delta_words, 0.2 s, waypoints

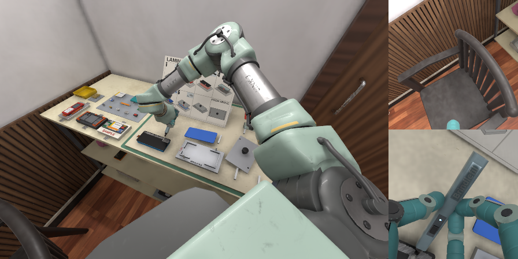R -107 484 521, 16 83 54, 93 5 -36, 9, tips 0 -19 146, 6 7 143, -6 7 143. L -588 242 -77, -60 58 55, 57 -16 80, 142, tips 0 82 147, 71 -41 147, -71 -41 147. Base. Head -33 47. Camera 577, 0 73 68, 100 0 0

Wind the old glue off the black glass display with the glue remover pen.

R right 10 up 1 near 4 tipaway 0 close 9t500514494i492492495m508492494 L right 0 tipaway 0 B500500500 E502499
